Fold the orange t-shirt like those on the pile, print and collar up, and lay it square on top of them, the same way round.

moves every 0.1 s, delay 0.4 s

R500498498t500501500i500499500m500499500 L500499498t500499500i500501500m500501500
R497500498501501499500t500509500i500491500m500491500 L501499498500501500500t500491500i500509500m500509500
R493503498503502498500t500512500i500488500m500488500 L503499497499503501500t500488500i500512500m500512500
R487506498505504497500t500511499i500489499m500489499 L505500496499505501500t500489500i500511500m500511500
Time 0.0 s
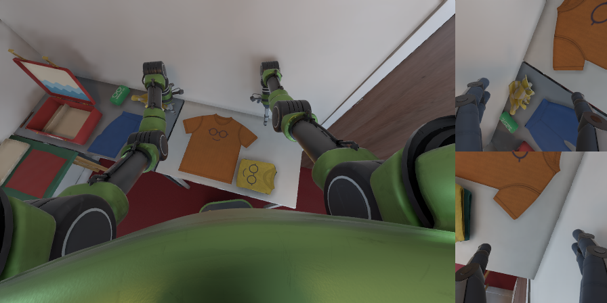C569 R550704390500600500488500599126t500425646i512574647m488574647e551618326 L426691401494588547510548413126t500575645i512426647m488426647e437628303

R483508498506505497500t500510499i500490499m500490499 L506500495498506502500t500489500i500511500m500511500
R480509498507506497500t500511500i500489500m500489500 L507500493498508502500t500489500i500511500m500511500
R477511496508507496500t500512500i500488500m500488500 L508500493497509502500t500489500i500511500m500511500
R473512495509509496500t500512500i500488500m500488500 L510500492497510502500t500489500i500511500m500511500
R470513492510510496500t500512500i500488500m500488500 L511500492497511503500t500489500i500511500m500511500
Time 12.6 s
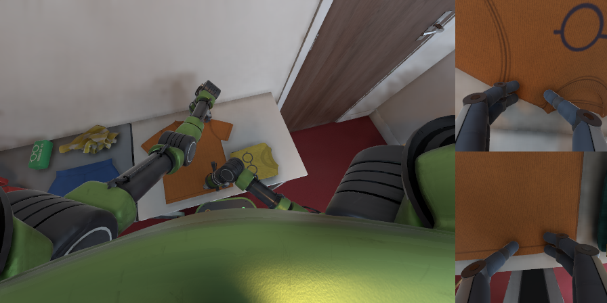C569 R488710288500600500597500525039t500471645i512528646m488528646e573650239 L464710380499600504403500475039t500529645i512473646m488473646e460628303

hold
Lt500500501
hold
Rt500499500 Lt500499501i500497502
hold
Li500497501
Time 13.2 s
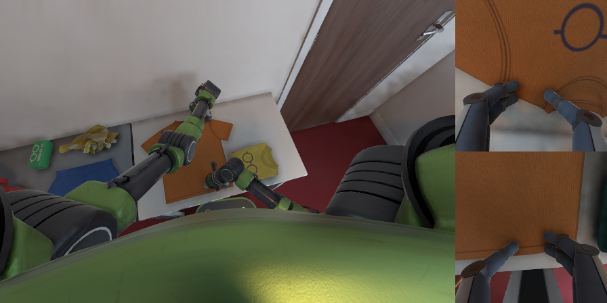C569 R488710288500600500597500526040t500471645i512528646m488528646e572650240 L464710380499600504403500475039t500529646i512473647m488473646e460628303

Li500496501
Rt500503500i500496500m500496500 Lt500494499i500503500m500503500
Rt500504500i500495500 Li500505500m500504500
Rt500504500m500496500 L500502498t500494500i500505500
Rt500504500i500495500m500496500 L499501498t500495500i500505500m500504500
Rt500504500i500496500m500496500 Lt500495500i500505500m500504500
Rt500504500i500496500m500496500 Lt500495500i500505500m500504500
Rt500504500i500496500m500496500 L499502499t500495500i500505500m500504500
Rt500504500i500496500m500496500 Lt500495500i500504500m500504500
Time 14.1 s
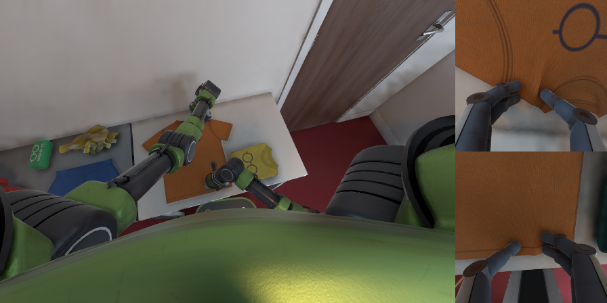C569 R488710288500600500597500526031t500475645i512523646m488524646e572650240 L464710380499600504403500475028t500523646i512477646m488477646e460628303

Rt500504501i500496501 Lt500495500i500504500m500504500
Rt500504501i500496501m500497501 Lt500495500i500504500m500504500
Rt500504500i500496500m500497500 Lt500496500i500504500m500504500
Rt500505500i500495500m500496501 Lt500496500i500504500m500504500
Rt500505500i500495500m500496500 Lt500496500i500504500m500504500
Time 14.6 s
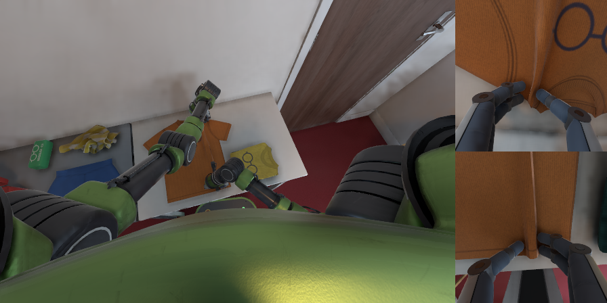C569 R488710288500600500597500526020t500481645i512518646m488518646e573650240 L463710380499600504403500474015t500515645i512484646m488483646e460628303

Rt500505500i500495500m500496500 Lt500496500m500504500
Rt500505500i500495500m500495500 Lt500496500i500504500m500504500
Rt500505500i500495500 Lt500496500m500504500
Rt500505500i500495500m500496500 Lt500496500i500504500m500504500
Rt500505500i500494500m500495500 Lt500495500i500504500m500505500
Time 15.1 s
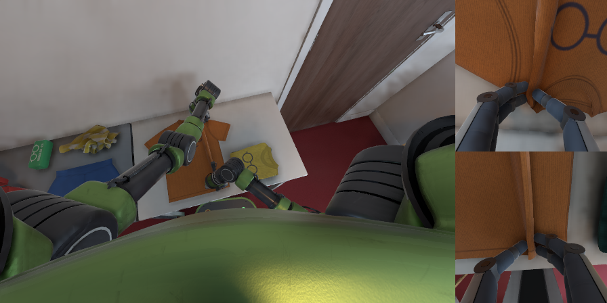C569 R488710288500600500597500526007t500488645i512511647m488513646e573650239 L463710380499600504403500474004t500509645i512489646m488488646e460628303

Rt500505500i500494500m500495500 Lt500501500i500505500m500505500
Rt500500499i500498499m500495500 Lt500500499m500506500
R501503499t500500499m500494499 Lt500500499i500501499m500507499
Rm500493499 L499502498m500508499
R500502499t500507497i500494497m500495497 L499502498t500487494i500510496m500511495
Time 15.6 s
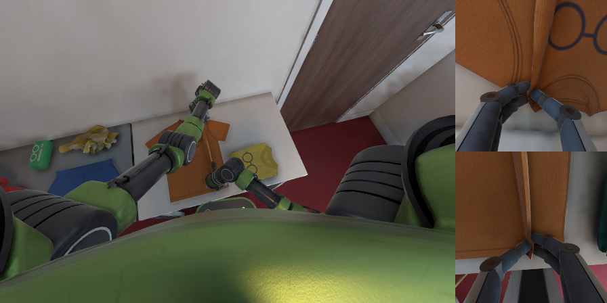C569 R488709288500600500597500526000t500492646i512508648m488508647e572650240 L463710380499600504403500475000t500507646i512491647m488491648e460628303

Rt500520490i500484493m500485493 Lt500475485i500520490m500519488
Rt500530481i500476487m500477486 Lt500466477i500528485m500526483
Rt500533477i500474484m500473483 Li500526485
Rm500473484 Lt500468478
Ri500475485m500474484
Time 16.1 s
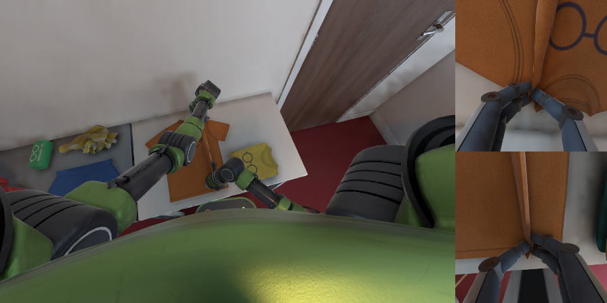C569 R488709288500600500597500526000t500492645i512506646m488505647e572650239 L464710380499600504403500475000t500508645i512493646m488495647e460628303

R500502499t500531478 L499502499
hold
hold
hold
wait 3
R501503499
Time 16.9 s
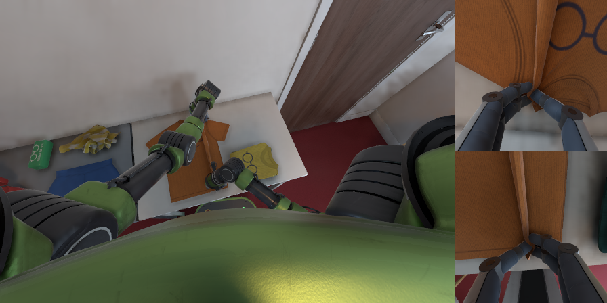C569 R488710288500600500597500526000t500493644i512504646m488505646e572650240 L464710380499600504403500474000t500507645i512494646m488496646e460628303

hold
R500502499
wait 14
R501501499 L500501499
R501497499e500495499 L500497499e501493502
R500490499e500488500 L500490499e501487502
R500482499e500481500 L499482499e501479502
R500475498e500476500 L500474499e500475501
R500470498e500474500 L500469498e500474500
R500468498e500473500 L500467498e500474499
R500470499e499473500 L499469499e500473501
R500471500e499474500 L499471499e500472501
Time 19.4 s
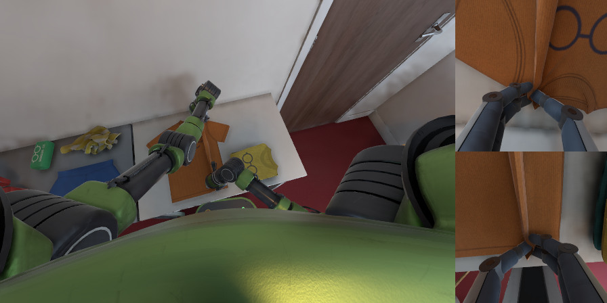C569 R488710288500600500597500526000t500493644i512504646m488505646e573648239 L464710380499600503403500475000t500507644i512494646m488496646e460627302

R500472500e499474500 L499472499e500472502
R499472499e499474500 L500472499e500472502
R500473498e499474500 L500472499e501472502
R500475499e499474500 L500474499e501471503
R500474499e499474500 L500473499e501472502
